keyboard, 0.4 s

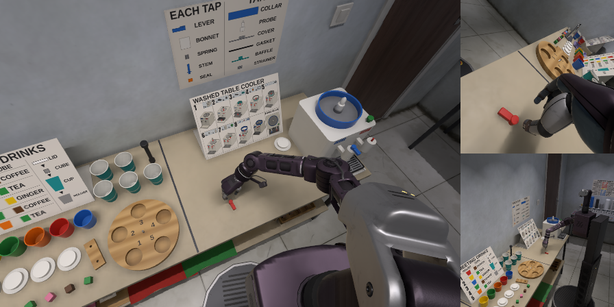R 23 907 370, -1 100 0, -87 -1 -49, 19, tips 13 17 104, 13 61 105, 6 37 62, -8 34 55, -18 33 50. Base. Camera 988, 2 85 53, 100 -2 0

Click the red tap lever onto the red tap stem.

> f8
